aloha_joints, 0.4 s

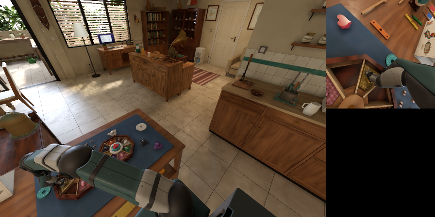R joints -32 64 56 52 -52, 620 325 898, 3 -54 -84, 16 83 -53, 0, tips 58 47 114, 21 46 120, 5 40 64. Torso joints 685. Base. Camera 2 113 1650, 57 -55 -61, -70 -72 0
[-0.552, 1.124, 0.974, 0.905, -0.904, 0.00, 0.058, 0.047, 0.114, 0.021, 0.046, 0.120, 0.005, 0.040, 0.064, 0.685, 0.000, 0.000, 0.000]

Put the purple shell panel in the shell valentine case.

[-0.539, 1.033, 1.045, 0.925, -0.899, 0.00, 0.058, 0.046, 0.115, 0.020, 0.046, 0.120, 0.005, 0.040, 0.064, 0.685, 0.000, 0.000, 0.000]
